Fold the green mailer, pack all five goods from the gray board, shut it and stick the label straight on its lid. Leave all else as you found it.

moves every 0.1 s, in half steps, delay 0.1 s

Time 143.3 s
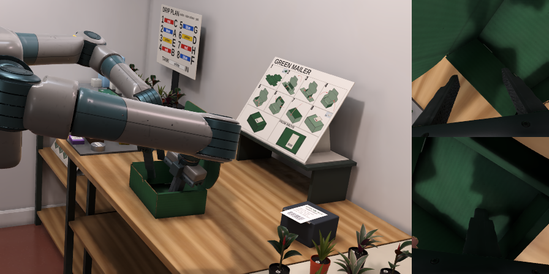C517 R497678644477595522570532436000e520591549 L483663685516589543473546415076e416578715

L508494499519542494500
L508496499513544496500
L508500498510542497500
L504502499508532498500
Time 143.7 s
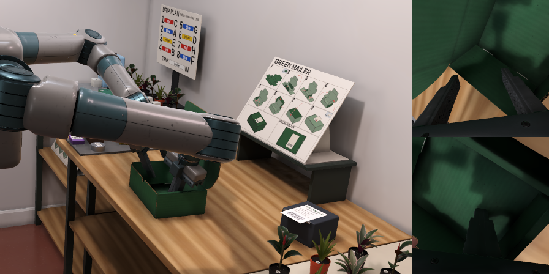C517 R497678644477595522570532436000e520591549 L485661684529583547457555429075e416576715

hold
L499504504
hold
hold
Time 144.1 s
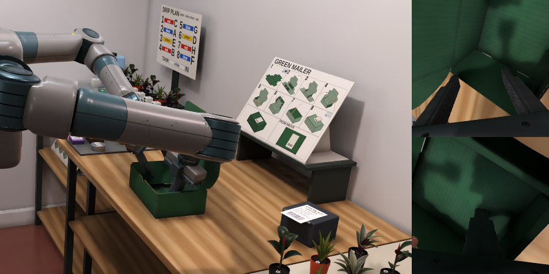C517 R497678644477595522570532436000e520591549 L486661683535582545450558435075e414576716

L499518509501502502500e500504500
L498532513501506502500e496510501
L496534514501516502500
L493530517501526502500
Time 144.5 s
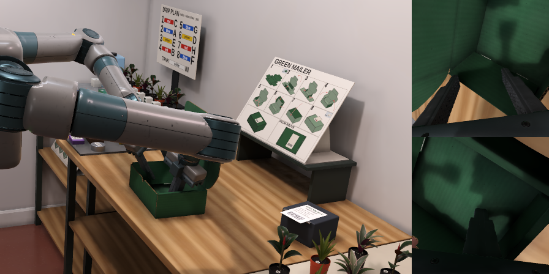C517 R497678644477595522570532436000e520591549 L486663683536582544449557436075e414576716

L490524520501534502500
L488522523501540504500
L489520525499540504500
L487518525500538506500
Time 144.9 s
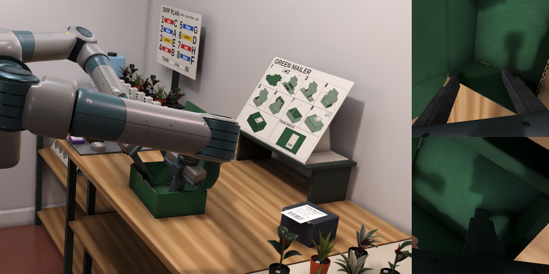C517 R497678644477595522570532436000e520591549 L485664683546580538439559447075e408576719

L489518526500534506500
L489518525501528508500
L488520523501520510500
L488524521503514510500
